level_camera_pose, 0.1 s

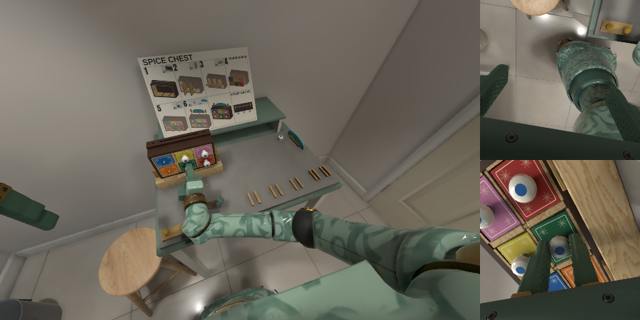R -182 448 355, -34 0 94, -27 96 -10, 22. L -327 220 69, 0 100 0, 96 0 27, 110. Base. Head -16 48. Camera 1346, 0 74 67, 100 0 0
R454612339466500594473596490022 L418555267500600500596500527110 B500500500 E500500

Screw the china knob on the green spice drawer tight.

R454612339466501594473596490034 E501500
